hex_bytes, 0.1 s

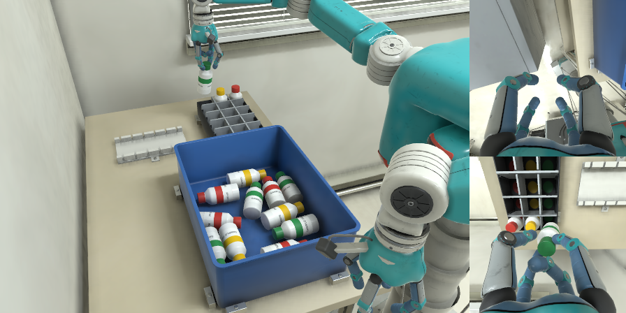R -95 485 1131, 0 100 0, -89 0 46, 1, tips 0 -31 123, 19 0 127, 0 -17 79, -19 0 127. L 203 492 319, 2 100 0, -72 1 69, 43, tips 0 28 123, 28 0 123, 0 -28 123, -28 0 123. Base. Camera 693, -1 60 80, 100 1 0

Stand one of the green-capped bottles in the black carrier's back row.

8077E6853800800800FE9800800800800800800800800800800800800800800800800800800AA1800800800800800800800800800800800800800800800
